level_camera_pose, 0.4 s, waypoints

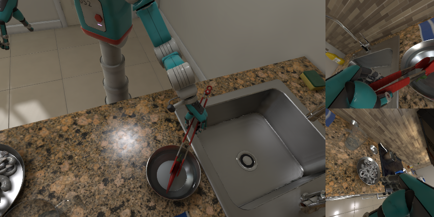R -314 327 409, 0 100 0, -40 0 -92, 63, tips 10 -8 81, 14 69 82, 3 70 83, -8 70 80, -19 69 68. L 134 507 283, -11 97 -22, -90 0 43, 18, tips 11 -18 81, 13 -46 82, 3 -45 82, -8 -44 80, -18 -42 72. Camera 632, 8 82 57, 100 -9 0
R422582352500600500460500408063t500500500i500500500m500500500r500500500l500500500 L534627321489597478410500543018t500500500i500500500m500500500r500500500l500500500

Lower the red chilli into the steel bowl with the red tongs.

L533628321489597477410500543003t501486495i500508498m500506498l500499500
